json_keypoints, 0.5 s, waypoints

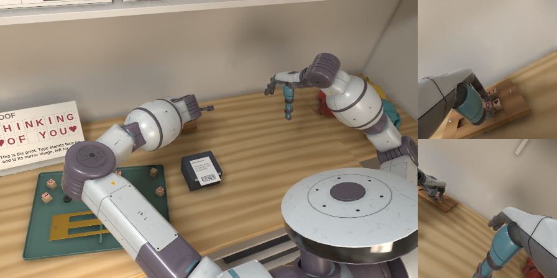R 721 -282 246, 0 0 -100, 100 0 0, 119, tips 21 -14 152, 30 130 154, 6 130 155. L 927 49 55, 17 -1 -99, -98 -9 -17, 4, tips 22 -41 153, 24 -75 155, 9 -56 78. Base. Camera -13 418 1018, 60 -35 -72, -39 -91 12
{"right": {"points": [720.5, -281.8, 366.1, 651.0, -281.9, 246.1, 790.0, -281.8, 246.2], "thumb": [21.3, -13.6, 151.9], "index": [30.0, 129.6, 153.6], "middle": [5.7, 130.3, 154.5]}, "left": {"points": [906.2, 50.0, 173.0, 915.0, 48.2, 52.7, 938.5, 50.4, 56.8], "thumb": [21.7, -40.8, 152.5], "index": [23.8, -74.6, 154.7], "middle": [8.7, -55.5, 78.4]}, "base": [0.0, 0.0, 0.000]}

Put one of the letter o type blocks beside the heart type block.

{"right": {"points": [720.0, -282.2, 365.5, 650.4, -282.2, 245.5, 789.4, -282.2, 245.5]}, "left": {"points": [919.7, 47.9, 166.6, 919.3, 46.8, 46.2, 939.2, 48.6, 47.7], "thumb": [22.7, -54.9, 148.5], "index": [26.1, -60.3, 150.2], "middle": [8.7, -55.6, 78.3]}, "base": [-0.1, 0.0, 0.000]}
